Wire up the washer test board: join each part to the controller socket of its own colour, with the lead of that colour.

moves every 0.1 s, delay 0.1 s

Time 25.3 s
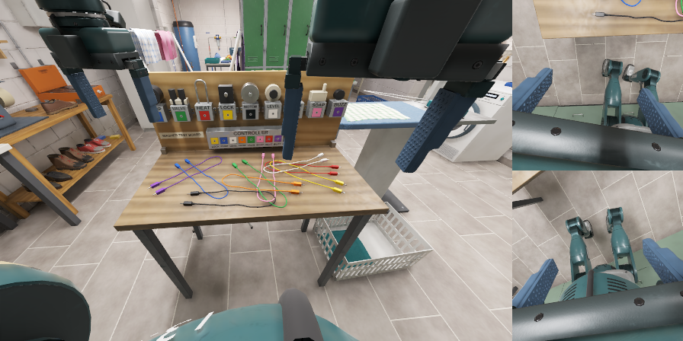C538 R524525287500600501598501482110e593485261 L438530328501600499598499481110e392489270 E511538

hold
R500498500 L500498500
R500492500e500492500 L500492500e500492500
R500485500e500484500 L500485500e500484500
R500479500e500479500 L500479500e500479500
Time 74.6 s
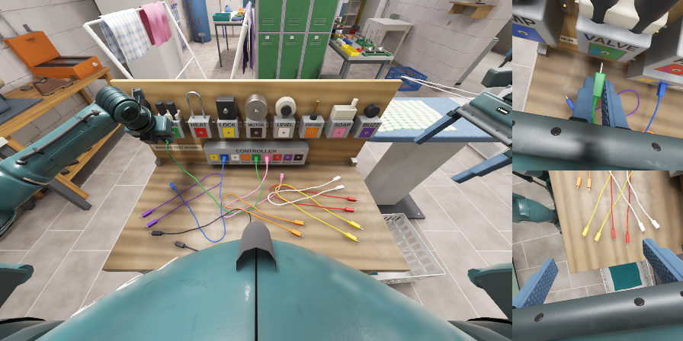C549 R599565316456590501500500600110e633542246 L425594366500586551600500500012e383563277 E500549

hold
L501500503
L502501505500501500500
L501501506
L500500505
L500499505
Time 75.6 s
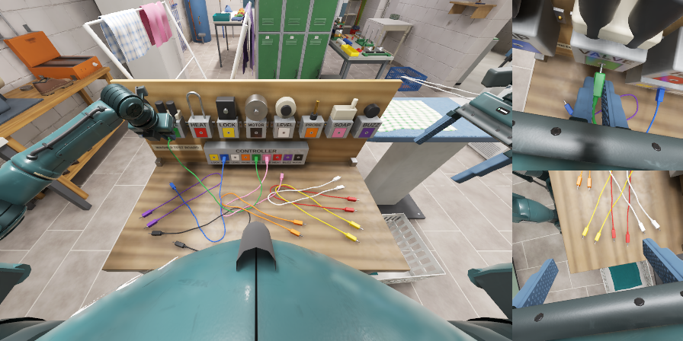C549 R599565316456590501500500600110e633542246 L425594370500586551600500500012e386563280 E500549

L500500507500500500500
L500500507
L500500508
L500500510
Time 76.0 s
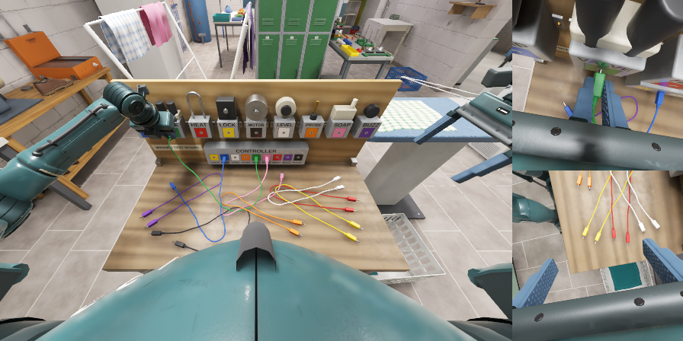C549 R599565316456590501500499600110e633542247 L425594372500587550600500500012e387563282 E500549

L500500510
L500500511
L500500513
L500502502500500500500
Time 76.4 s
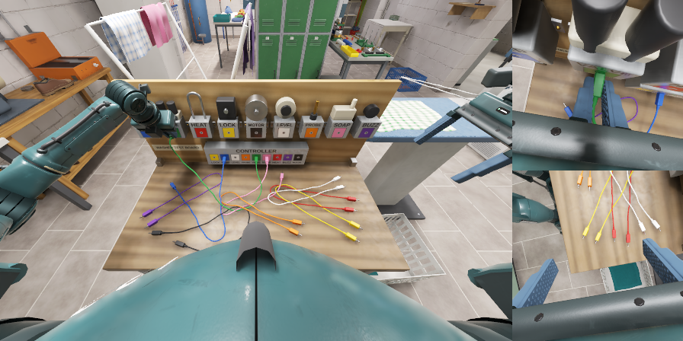C549 R599565316456590501500499600110e633542247 L425594373500587549600501499012e388563284 E500549

L500501502502500500500
hold
hold
hold
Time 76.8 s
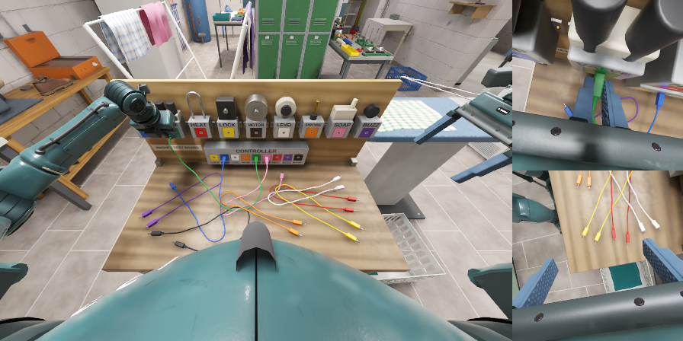C549 R599565316456590501500499600110e633542247 L425594372500587549600501499012e388563282 E500549

hold
L501500501502500499500
L501500500
L501500499
hold
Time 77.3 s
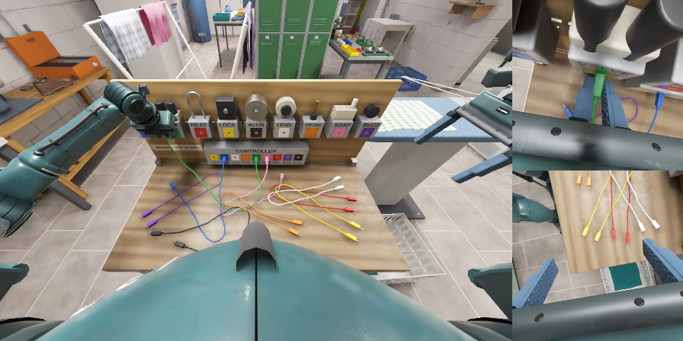C549 R599565316456590501500500600110e633542246 L425594372500586550600500500012e387563281 E500549

L501500499500500500500
hold
R500500500500500500460 L501500500500500500511
R497502501500502500460
R493505503500505500460
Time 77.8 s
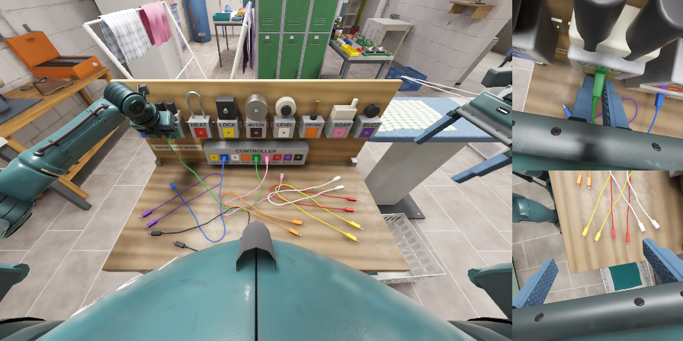C549 R599565316456590501500500600107e633542246 L425594372500586551600500500018e387563281 E500549

R488509506500508500460 L499500500
R483512509500511500460
R478515512500515500460 L500498497499501500500
R475518513500517500460 L500495493
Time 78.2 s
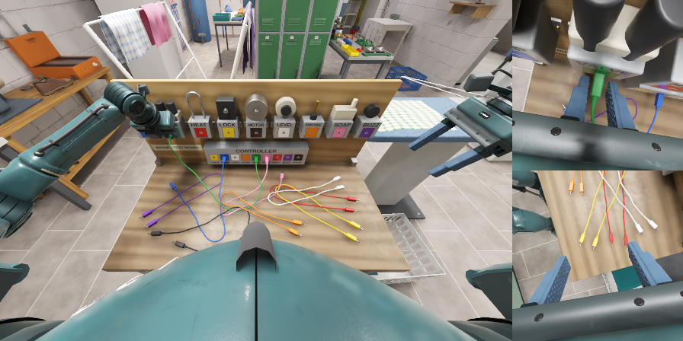C549 R594568319457590506512500599071e633542246 L425594372500586551600500500023e387563281 E500549

R474518513500517499461 L500490488499502500500
R474518513500517499500 L499487484498504500500
R474518514501518500500 L497486481497507500500
R473518514501518500500 L496486480497510500500
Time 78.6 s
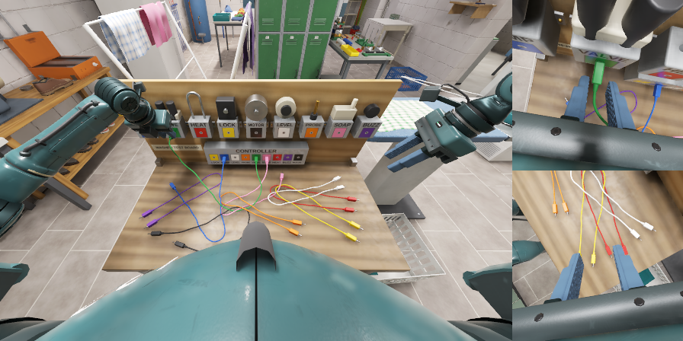C549 R583576325460590516537500593035e632546249 L425590367502587549600500496023e385561279 E500549

R474517513500518500500 L494487480498513500500
R474517514500518500500 L492489480499515501500
R474518514500517500500 L491491481500516500500
R474518514500517500500 L490491482500517500540
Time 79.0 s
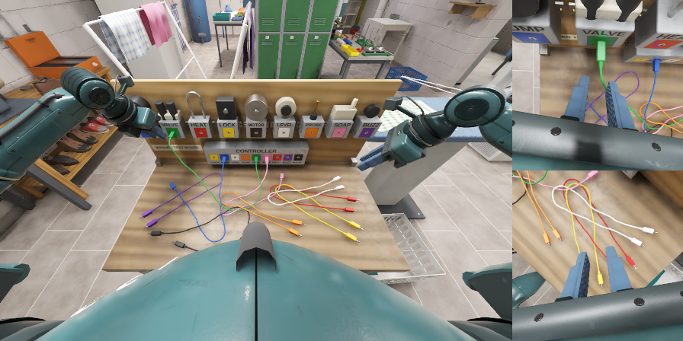C549 R572584331466590527561500579023e630553255 L422585359510589545597500478023e378557273 E500549

R474518513501518500500 L490491482499518500540
R474517513501518499500 L491492481499518500540
R474518514500518500500 L490492481499517501540
R474518514500518500500 L490491482499517501540
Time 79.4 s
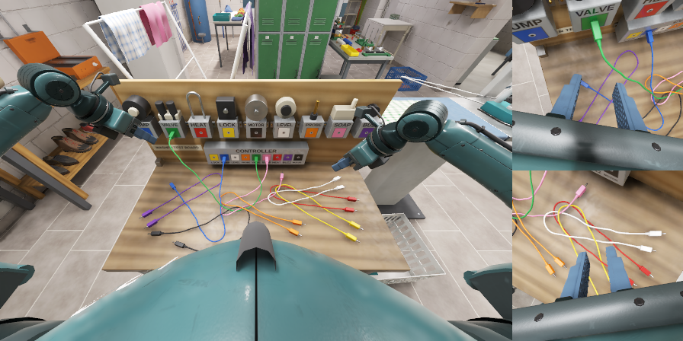C549 R560592337474590535580499561023e623562264 L418581350522589541588500453046e373553264 E500549

R474518514500518500500 L490492482499517500540
R475517513500517500500 L490492482499517500540
R475517513500517499500 L490491481500517500537
R474517514501518499500 L490491481500517500500
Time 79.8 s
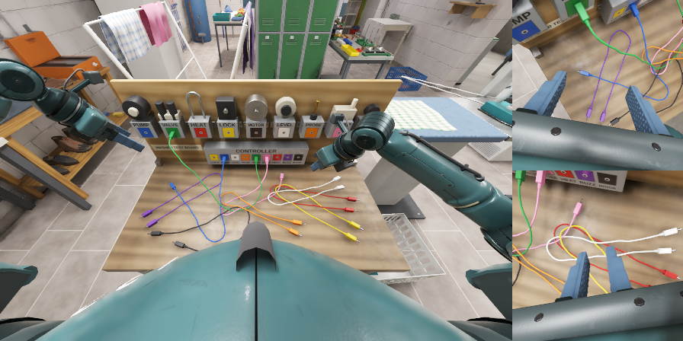C549 R549600343484590540593500537023e613571275 L414577342531589533573500432082e369549257 E500549

R474517514501518500500 L490492481499517501500
R474518513500517500500 L490491482499518501500
R475519513500517500500 L490491482500518501500
R476520514501517500500 L490492482500517500500
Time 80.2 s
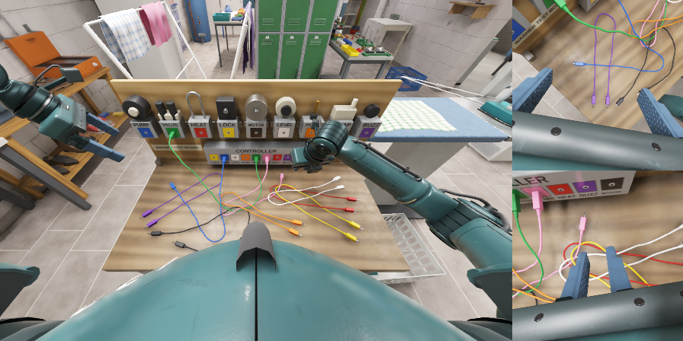C549 R537608349496590543599499511023e598579284 L409573334538589523552500415110e367545252 E500549

R480524516502515500500 L490492481499517500500
R486528517503513500500 L490491481499517501500
R492531517504510500500e482508502 L491491482500517501500
R496530515505508500500 L491491482500517501500
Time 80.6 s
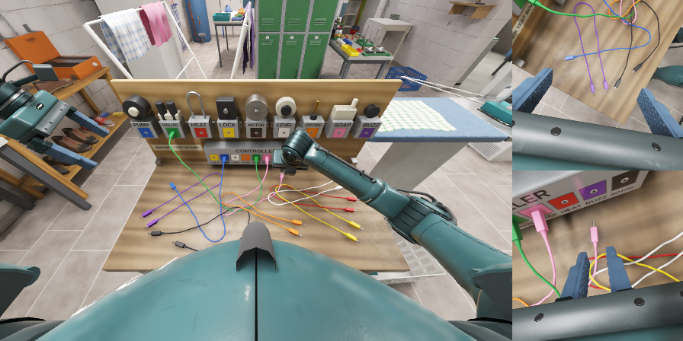C549 R529619356506589545599500488023e584584288 L405569326543590512528499404110e367543249 E500549

R499522511504505500500 L491492483500515501500
R500515507502503500500 L492494486500513500500
R501507503501501500500 L495496490499509500500
R500502501 L497498494499505500500
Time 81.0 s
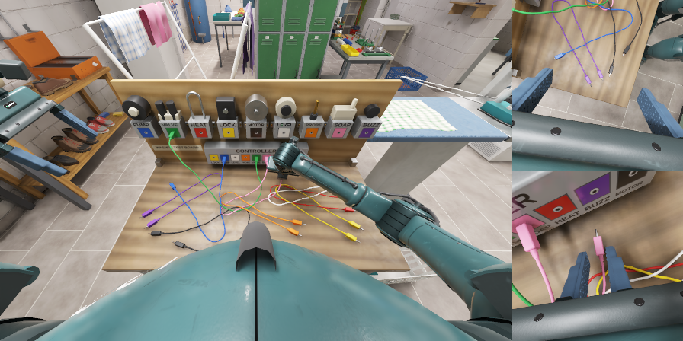C549 R528629362511587548598500479023e580587288 L401565319544590502505500400110e366541247 E500549

L499499497500503500500
hold
L500500500
hold
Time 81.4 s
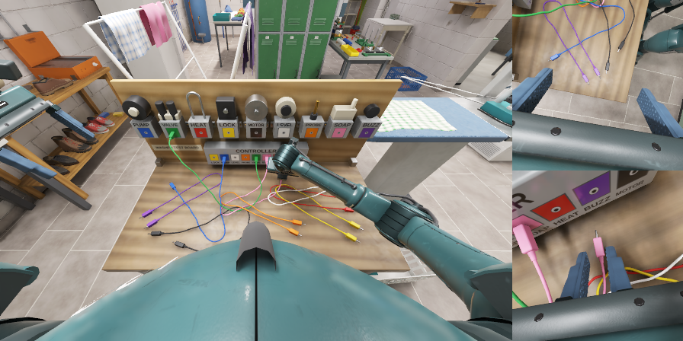C549 R528630362510587549598500479023e580587288 L400565317544590499500500400110e366541247 E500549

hold
R501504501
R501508503
R501514505
R501517507
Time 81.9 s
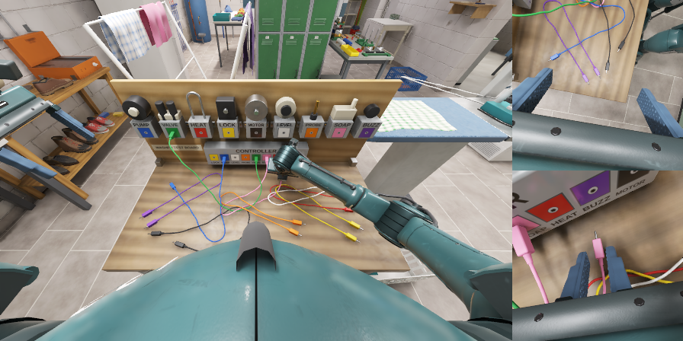C549 R528632363510587549598500479023e579587287 L400565317544590499500500400110e366541247 E500549

R501517506
R501514504
R501510502
R500506501
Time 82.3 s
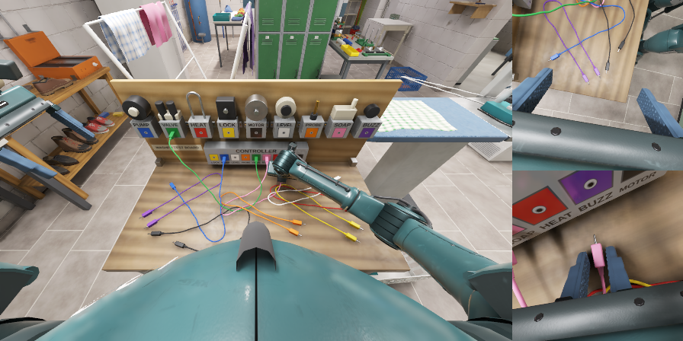C549 R528639365511587549598500479023e577589287 L400565317544590499500500400110e366541247 E500549

R500503501
hold
hold
R500500500500500500477
hold
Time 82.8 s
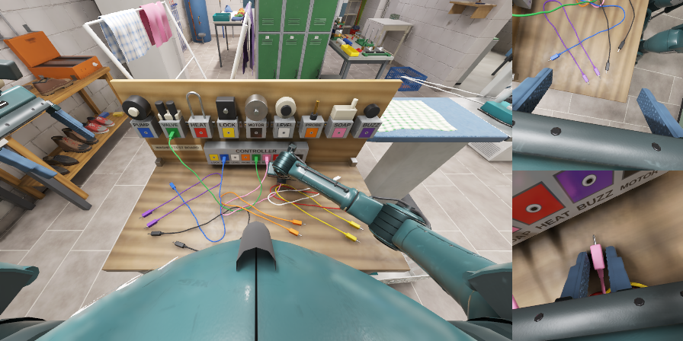C549 R529640365510587549598500479023e577589287 L400565317544590499500500400110e366541247 E500549

hold
hold
hold
hold
R500495497
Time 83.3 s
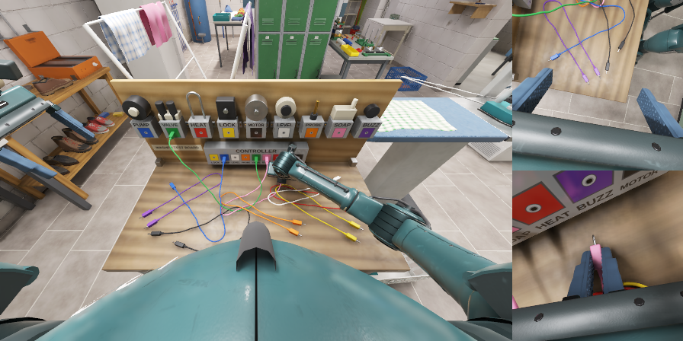C549 R529640365511587549598500479012e577589287 L400565317544590499500500400110e366541247 E500549

R500488494
R500479490
R501470485e513494501
R502463482501500500500e515492501
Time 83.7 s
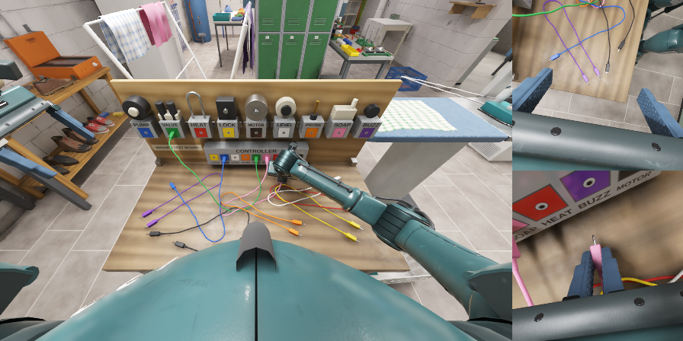C549 R528635363510587549598500479012e579589286 L400565317544590499500499400110e366541247 E500549

R504460481501499500500
R510461485500498499500
R518464490500498499500
R528469496500497500500
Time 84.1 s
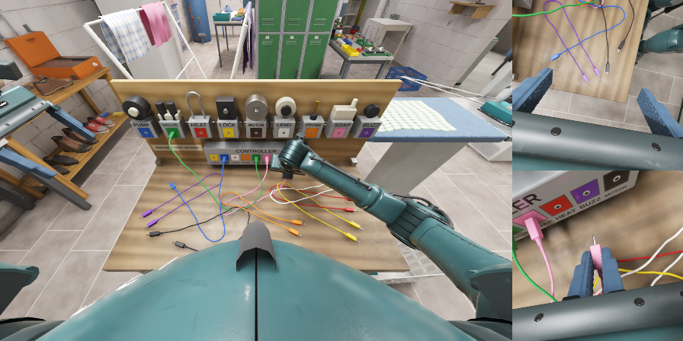C549 R530618355510586550598500481012e586585286 L400565317544590499500500400110e366541247 E500549

R536474501500496500500
R541475505501496500500
R542476507501496500500e533480489
R543477507501496500500
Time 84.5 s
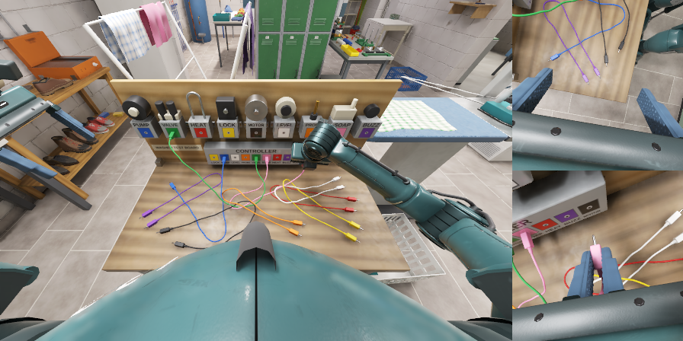C549 R545606355507585552599500486012e598579283 L400565317544590499500500400110e366541247 E500549

R543477507501495500500
R542478506501495500500
R540479507501496499500
R533485511501497499500
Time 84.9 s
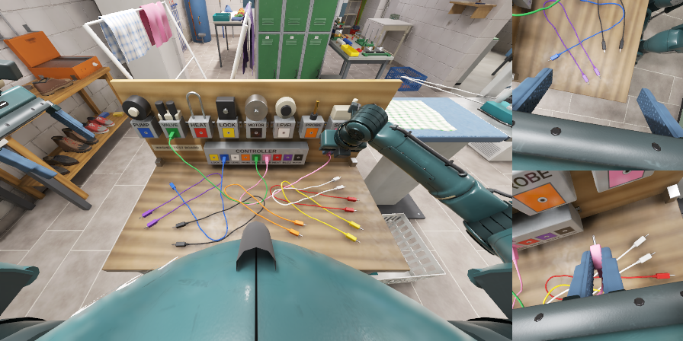C549 R564595358503584553600500493012e612571276 L400565317544590499500500400110e366541247 E500549

R524491514501497500500
R515497515501497500500
R507501515501498500500
R502504512501499500500
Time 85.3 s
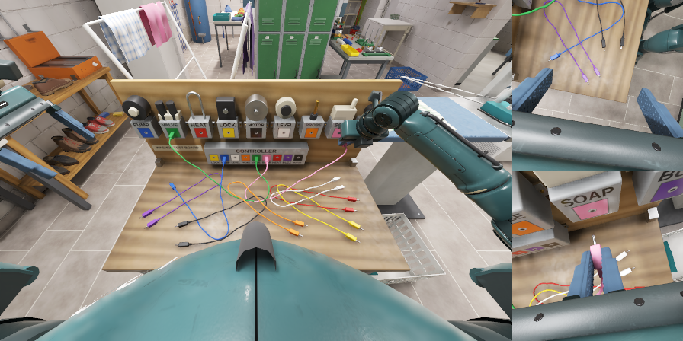C549 R575591363501584555600500498012e616567274 L400565317544590499500499400110e366541247 E500549

R500504508
hold
R500500501
hold
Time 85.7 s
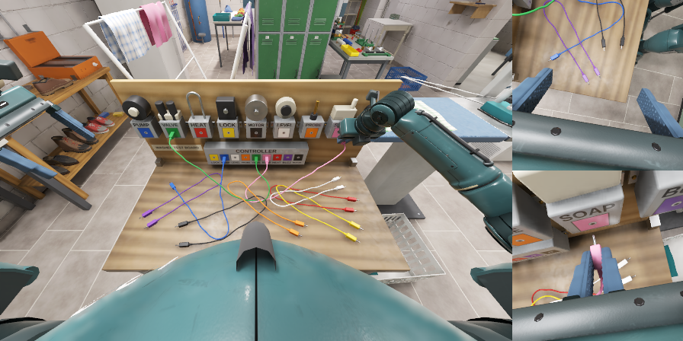C549 R576592367501583555600500499012e614567276 L400565317544590499500499400110e366541247 E500549

hold
hold
R501499501499500500500
R502498503
R502498505499500500500
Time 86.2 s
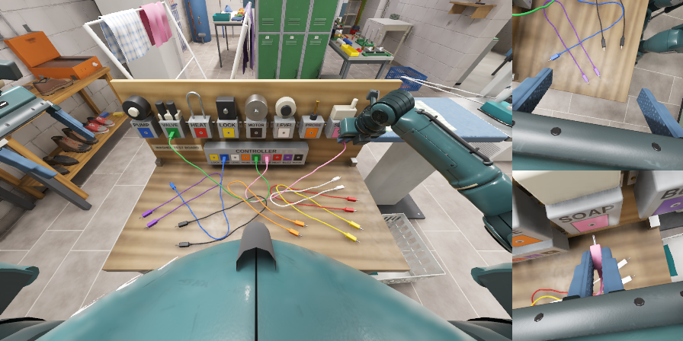C549 R576592367501584555600500499012e614567276 L400565317544590499500500400110e366541247 E500549

R501499505
R501500505
R500500506
R500500506
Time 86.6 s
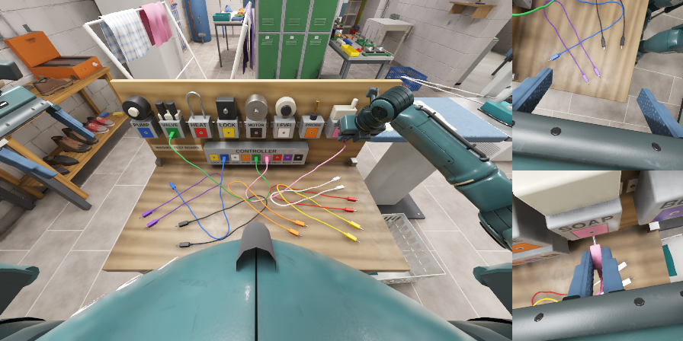C549 R576591369501584554600500499012e613567278 L400565317544590499500500400110e366541247 E500549

R500500506
R500500506
R501500507
R501500508
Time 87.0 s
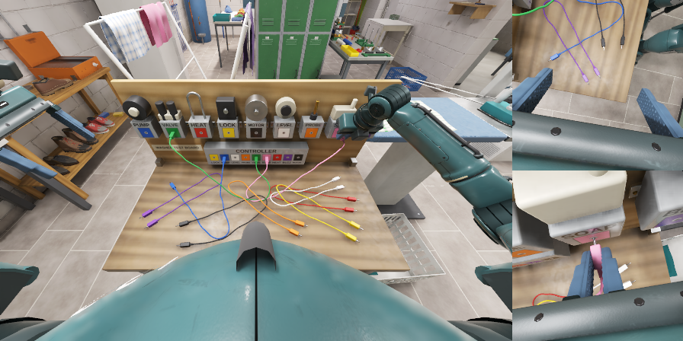C549 R576591371500584554600500499012e612567280 L400565317544590500500500400110e366541247 E500549

R501500509
R501500509
R501500511
R501500513
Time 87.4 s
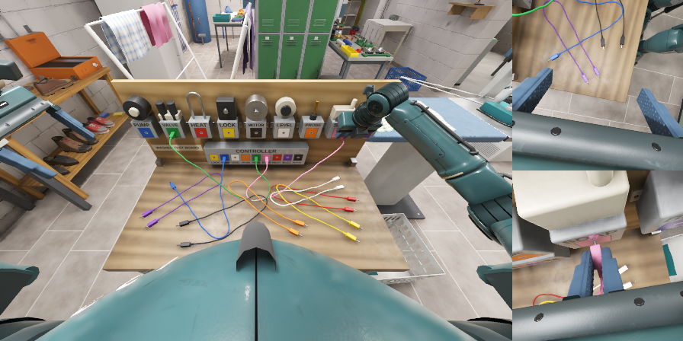C549 R576591373500585553600500499012e610567282 L400564317544590500500500400110e366541248 E500549

R500502502500500500500
R500501502501500500500
hold
R500501503
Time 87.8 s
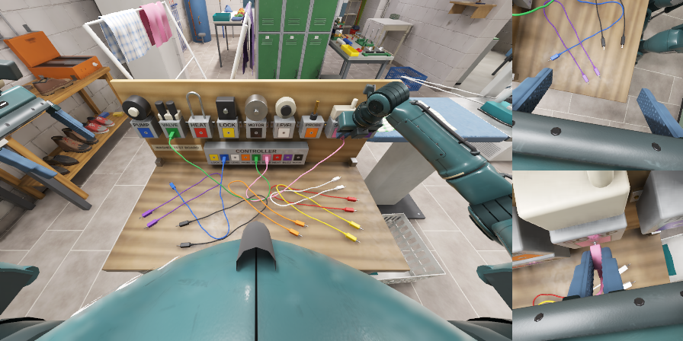C549 R576591372501585553600500499012e611567281 L400565317544590499500500400110e366541247 E500549

hold
hold
R500500501502500500500
R500500500
R500500499
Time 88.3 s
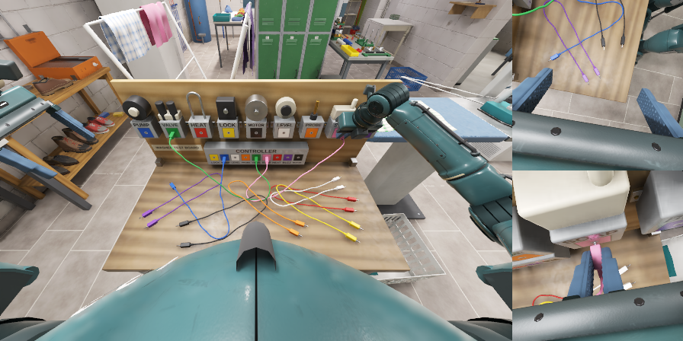C549 R576591372501584554600500499012e611567280 L400565317544590499500499400110e366541247 E500549

hold
hold
R500500501
R500500503
R500500505
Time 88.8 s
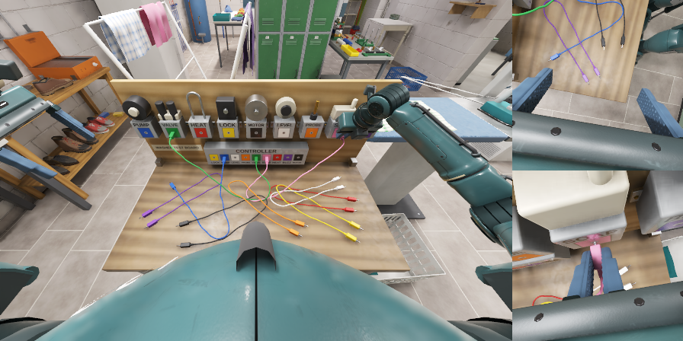C549 R576591372500584554600500499012e611567280 L400565317544590499500500400110e366541247 E500549

R500500508501500500500
R500500510
R500500512
R501500514
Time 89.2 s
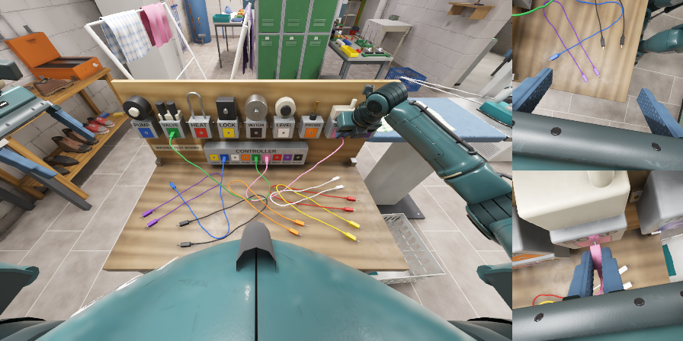C549 R576591373501585552600500499012e610567282 L400564317544590500500500400110e366541248 E500549

R501500517
R500501503501500500500
hold
hold
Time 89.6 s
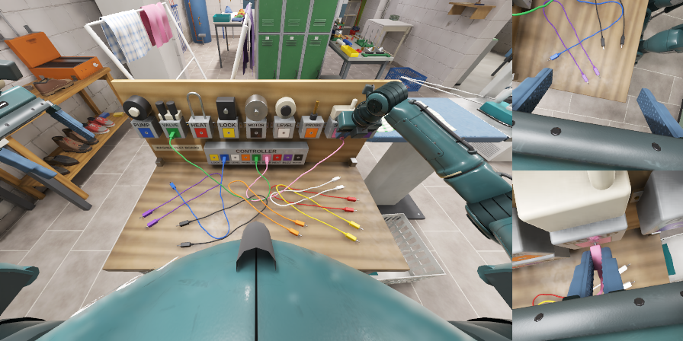C549 R576591372501585552600499499012e610567281 L400565317544590499500500400110e366541247 E500549

hold
hold
hold
R500500501503500501500
R500500499
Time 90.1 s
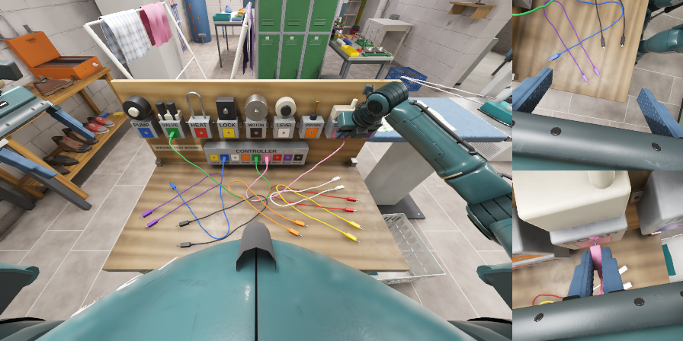C549 R576591373501585552600499499012e610567281 L400565317544590500500500400110e366541247 E500549

R500500499501500500500
hold
hold
R500500499500500500510
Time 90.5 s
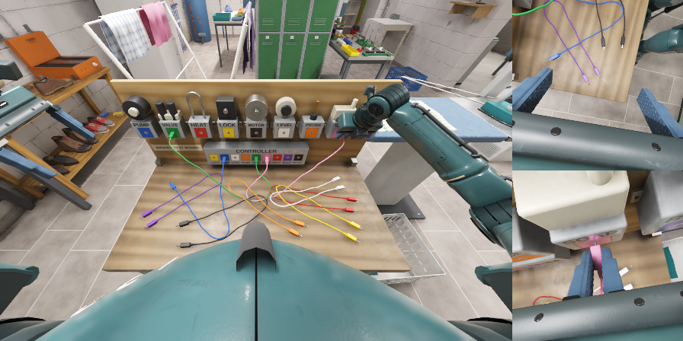C549 R576592372500584555600500499012e611567280 L400565317544590499500499400110e366541247 E500549

R500500499500500500508
hold
hold
hold
hold
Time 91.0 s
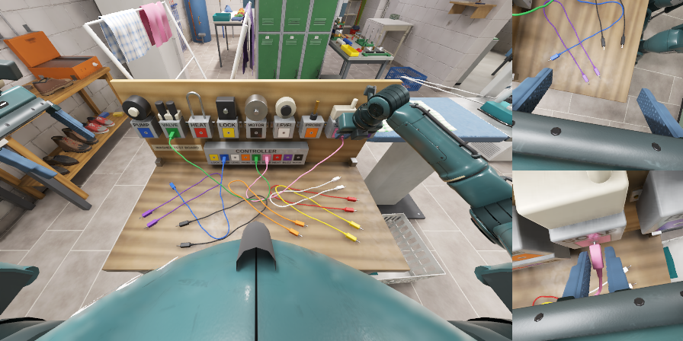C549 R576592372500584555600500499020e611567280 L400565317544590499500500400110e366541247 E500549

R500500499499500500500
R500500498498500500500
R500500496496500500500
R500500493494500500500
R500501490493500500500
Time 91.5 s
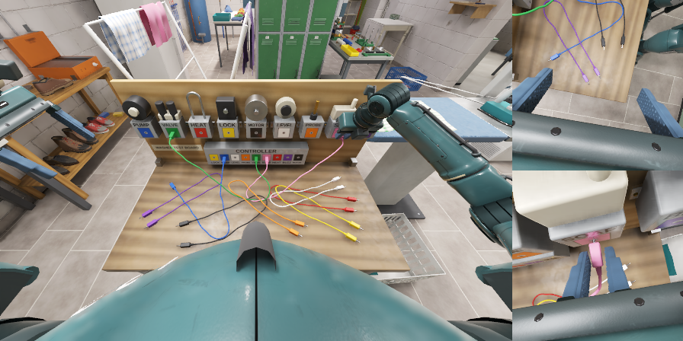C549 R576591371500586552600500499020e611567280 L400565317544590499500500400110e366541247 E500549

R500502489491500500500
R500501489490499500500
R500501490491499500500
R500501492494500499500
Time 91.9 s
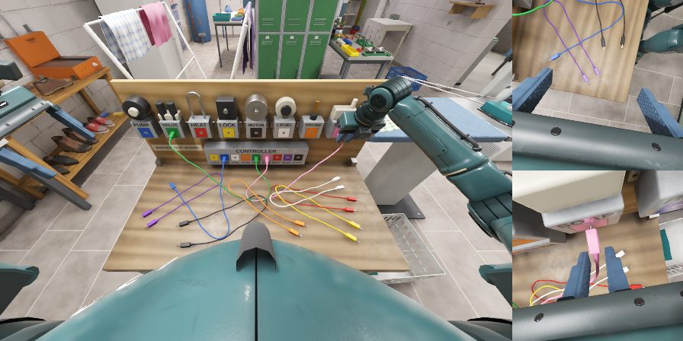C549 R576592367500591541600500500020e610566282 L400565317544590499500500400110e366541247 E500549

R500500495496500500500
R500500497497500500500
hold
hold
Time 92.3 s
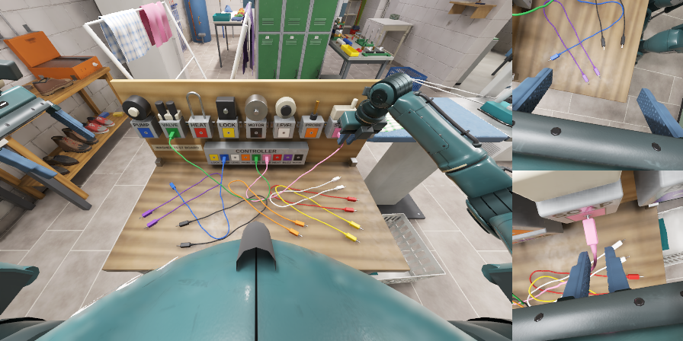C549 R576592364500594534600500500020e609565283 L400565317544590499500500400110e366541247 E500549

R500500500500500500480
hold
hold
hold
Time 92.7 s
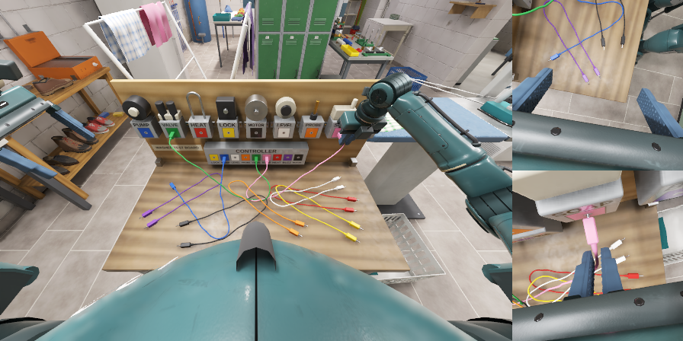C549 R576592364500594533600500500006e609565283 L400565317544590499500500400110e366541247 E500549

hold
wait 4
R501500500
hold
hold
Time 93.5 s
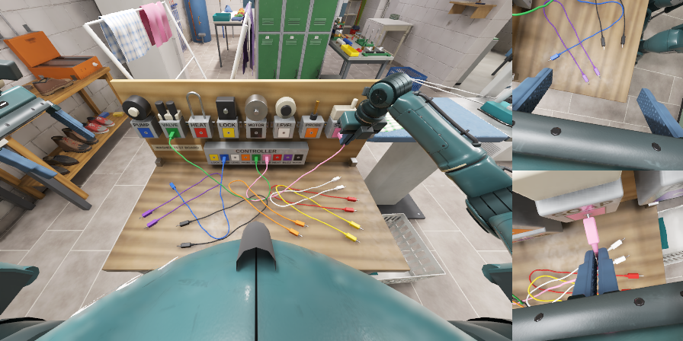C549 R576592364500594533600500500004e609565283 L400565317544590499500500400110e366541247 E500549

hold
R500500502
R500500504
R500500507
R500500509
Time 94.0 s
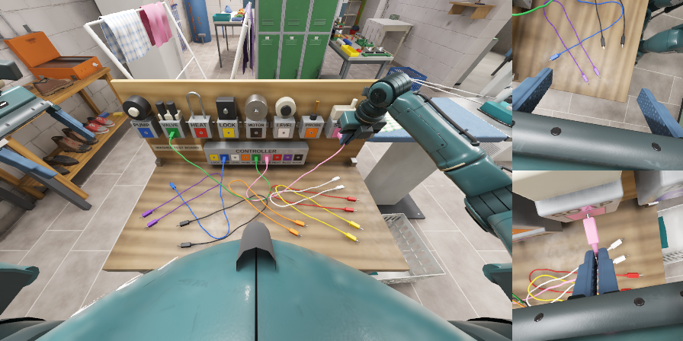C549 R576592365500595532600500500004e609565284 L400565317544590500500500400110e366541248 E500549

R501500511
R501500514
R500499516
R500499518
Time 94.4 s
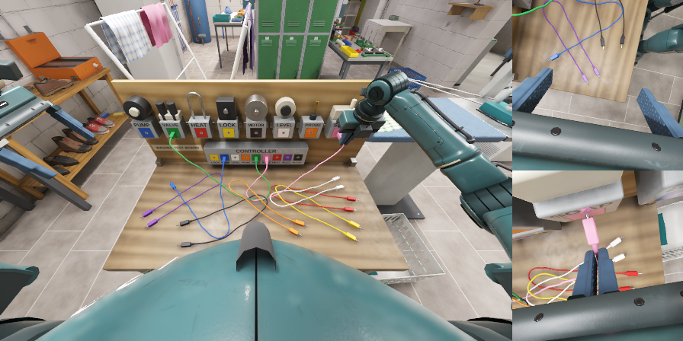C549 R576593366500595530600500500005e608565286 L400564317544590500500500400110e366541248 E500549

R500500517
R501500518
R501500520
R501500520
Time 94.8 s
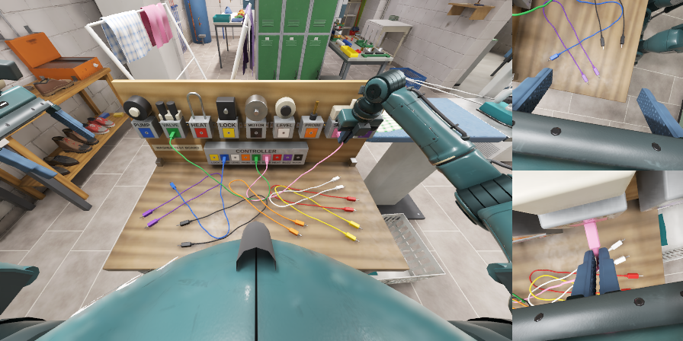C549 R576593368500596530600500500007e606564288 L400564317544590500500500400110e366541248 E500549

R500503503500500500500
hold
R500503503
hold
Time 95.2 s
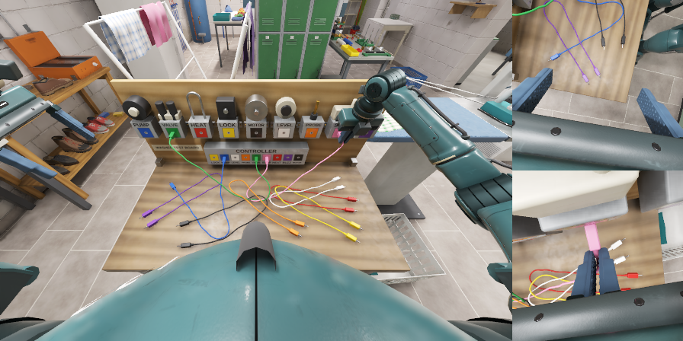C549 R576593367500596528600500500006e606564287 L400565317544590499500500400110e366541247 E500549

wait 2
R500502503
R500502501
R500502499
R500502498
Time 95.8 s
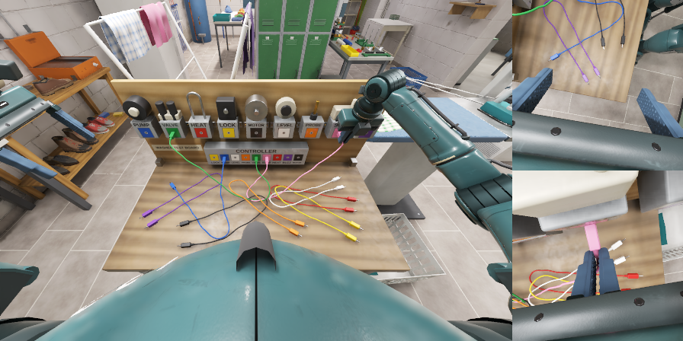C549 R576593367500596529600500500006e606564287 L400565317544590499500500400110e366541247 E500549

hold
hold
R500501499499500500517
hold
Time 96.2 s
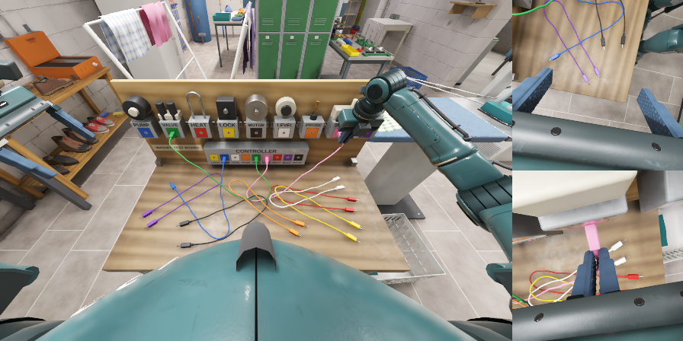C549 R576593367500595530600500500006e607564286 L400565317544590499500499400110e366541247 E500549

R500500496
R500498493500501500500
R500496488502503500500
R500494485503505500500
